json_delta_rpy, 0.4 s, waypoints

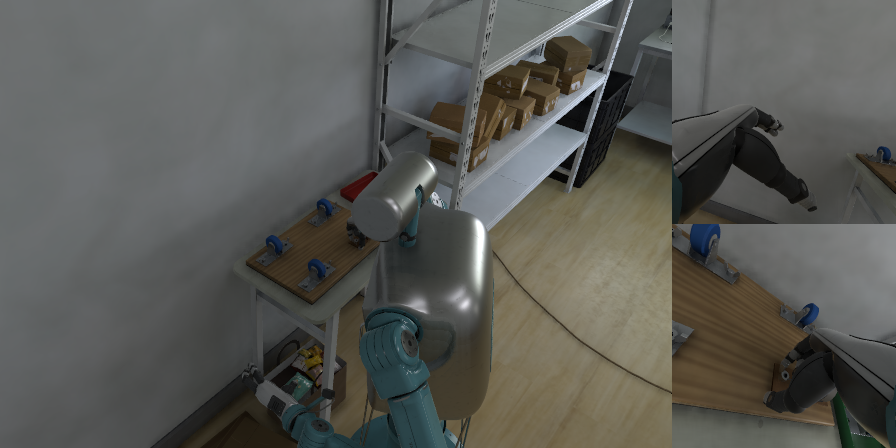R 296 -490 50, 0 0 -100, 70 -72 0, 29, tips 15 17 124, 15 78 126, 6 44 74. L 362 183 162, 33 -82 -47, -91 -13 -40, 96, tips 15 12 123, 21 -106 124, 4 -106 125. Base. Camera 12 957 1316, 19 -76 -63, -97 -24 0

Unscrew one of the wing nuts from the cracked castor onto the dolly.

{"right": {"position": {"x": 1.0, "y": -3.9, "z": 0.0}, "rotation": {"roll": 0.0, "pitch": 0.1, "yaw": 0.3}, "grip": 0.25, "thumb": {"thumb_x": 0.0, "thumb_y": 3.0, "thumb_z": 0.0}, "index": {"index_x": 0.5, "index_y": -4.9, "index_z": -0.1}, "middle": {"middle_x": 0.0, "middle_y": 0.0, "middle_z": 0.1}}, "left": {"position": {"x": 0.1, "y": -0.2, "z": 0.0}}, "base": {"forward": 0.1, "left": 0.5, "turn_left": 0.0}}
